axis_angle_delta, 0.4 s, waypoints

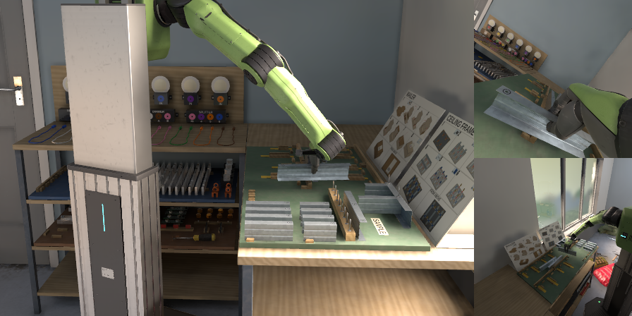R 201 -541 89, 41 20 -89, 82 35 46, 0, tips 15 39 123, 26 49 125, 6 52 124, -10 43 56. Base. Camera -1322 -1005 579, 87 42 -28, 43 -90 0

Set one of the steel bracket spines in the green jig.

position: 8.0 -4.3 3.0; rotation: -0.53 0.71 -0.47 9.9; thumb: 0.6 2.3 -1.0; index: -0.6 -1.4 -0.7; middle: -0.1 -0.8 -0.5; ring: 0.0 0.0 0.0
base: 0.0 0.0 0.0
